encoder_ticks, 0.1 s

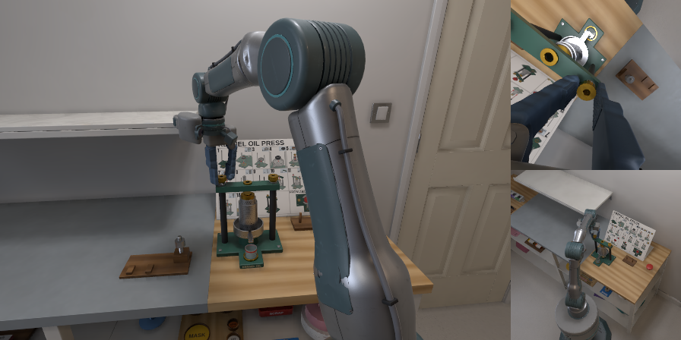R joints -24 18 85 0 77 0, 526 217 231, 1 0 -100, -41 91 -1, 29. Torso joints 71. Base. Camera -180 167 515, 93 -8 -35, -9 -100 -1
1776,2250,3010,2043,2926,2045,29,71,0,0,2048

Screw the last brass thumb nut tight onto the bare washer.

1775,2257,2998,2039,2927,2314,19,71,0,0,2048
